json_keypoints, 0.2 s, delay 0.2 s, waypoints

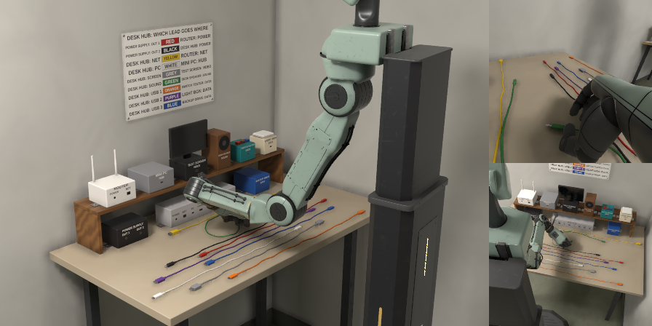R 569 -175 803, 27 -49 -83, -81 -58 7, 8, tips 22 37 129, 24 75 131, 8 52 89, -13 49 80. Base. Camera -765 1601 1760, 56 -76 -32, -80 -59 0
{"arm": {"points": [535.9, -115.8, 901.8, 580.0, -167.0, 801.7, 557.5, -182.9, 803.7], "thumb": [21.9, 37.1, 128.5], "index": [23.8, 75.4, 130.6], "middle": [8.1, 52.3, 89.3], "ring": [-13.5, 48.8, 79.7]}, "base": [0.0, 0.0, 0.000]}

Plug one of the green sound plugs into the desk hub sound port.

{"arm": {"points": [548.7, -131.3, 873.5, 593.8, -182.2, 773.7, 571.9, -198.1, 775.6], "thumb": [21.9, 37.8, 128.4], "index": [24.6, 74.4, 130.5], "middle": [8.1, 52.8, 88.7], "ring": [-13.4, 48.8, 79.1]}, "base": [0.5, 0.0, 0.000]}
